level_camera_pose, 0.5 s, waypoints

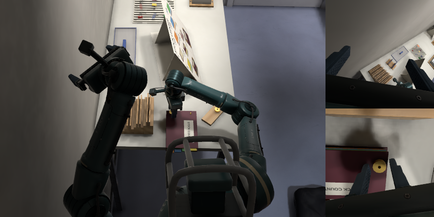R 60 1281 923, 0 100 1, -25 -1 97, 38. L -166 680 633, -51 52 68, 72 -17 67, 110. Base. Camera 1331, 1 81 59, 100 -1 0
R515820481500600501475499597038 L458670408449552568572483567110 B500500500

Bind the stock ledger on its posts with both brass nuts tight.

R515820481500600501402500518038
